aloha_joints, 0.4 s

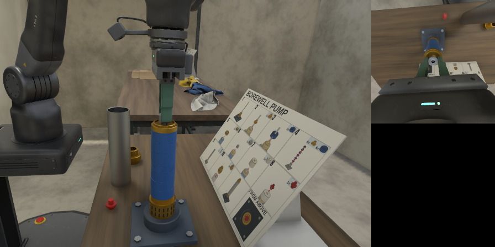R joints 38 36 67 0 77 -40, 452 -394 992, 0 0 -100, -3 100 0, 24. Torso joints 387. Base. Camera 406 -839 1129, 18 92 -33, 98 -17 6
[0.669, 0.623, 1.176, -0.002, 1.340, -0.698, 0.22, 0.387, 0.000, 0.000, 0.000]

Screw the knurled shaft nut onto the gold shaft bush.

[0.669, 0.623, 1.182, -0.002, 1.337, 0.212, 0.00, 0.387, 0.000, 0.000, 0.000]
